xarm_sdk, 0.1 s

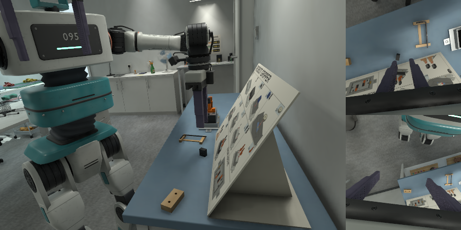R 300 -115 363, 0 0 -100, 0 100 0, 128. L 477 193 112, 0 0 -100, -27 96 0, 33. Base. Camera 811 -336 351, -62 72 -32, 78 62 -10
right.set_servo_cartesian([300.1, -114.7, 362.8, -180.0, 0.0, -180.0])
right.set_gripper_position(850)
left.set_servo_cartesian([477.4, 193.3, 112.0, 179.7, 0.0, -164.4])
left.set_gripper_position(222)
base.move(0.0, 0.0, 0.0)

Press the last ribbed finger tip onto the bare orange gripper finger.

right.set_servo_cartesian([300.0, -114.8, 362.8, -180.0, 0.0, -180.0])
left.set_servo_cartesian([485.3, 175.9, 74.4, 179.9, 0.0, -178.4])
base.move(-0.1, 0.0, 0.0)
